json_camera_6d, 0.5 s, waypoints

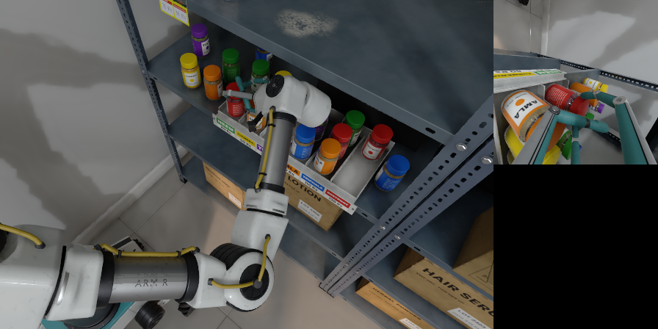R -36 -188 927, -57 -22 79, -18 -91 -38, 65, tips 0 54 154, 16 9 200, -39 22 199. Base. Camera 1573, 0 -52 -85
{"arm": {"position": [-0.036, -0.188, 0.927], "rotation": [-0.804, 0.360, -0.474, -0.181, -0.907, -0.381], "gripper": 0.065, "thumb": [0.000, 0.054, 0.154], "index": [0.016, 0.009, 0.200], "middle": [-0.039, 0.022, 0.199]}, "base": [0.000, 0.000, 0.000]}

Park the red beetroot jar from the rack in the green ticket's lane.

{"arm": {"position": [-0.036, -0.188, 0.927], "rotation": [-0.805, 0.359, -0.473, -0.181, -0.907, -0.380], "gripper": 0.078, "thumb": [0.000, 0.054, 0.154], "index": [0.022, 0.012, 0.200], "middle": [-0.050, 0.028, 0.199]}, "base": [0.000, -0.001, 0.000]}
